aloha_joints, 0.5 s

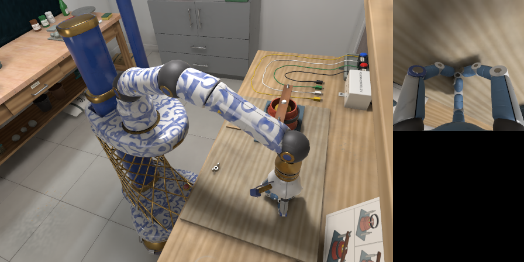R joints 4 58 17 58 -15 66 -113, 669 43 863, 0 1 -100, -56 83 1, 16, tips 0 -17 132, 13 7 132, -14 8 132. Torso joints 506. Base. Camera 814 -357 1572, -54 46 -70, 73 68 -12
[0.072, 1.016, 0.295, 1.008, -0.263, 1.154, -1.966, 0.11, 0.000, -0.017, 0.132, 0.013, 0.007, 0.132, -0.014, 0.008, 0.132, 0.506, 0.000, 0.000, 0.000]

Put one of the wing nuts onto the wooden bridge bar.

[0.072, 1.016, 0.295, 1.007, -0.263, 1.154, -1.966, 0.00, 0.000, -0.012, 0.130, 0.006, 0.003, 0.128, -0.006, 0.003, 0.128, 0.506, 0.000, 0.000, 0.000]
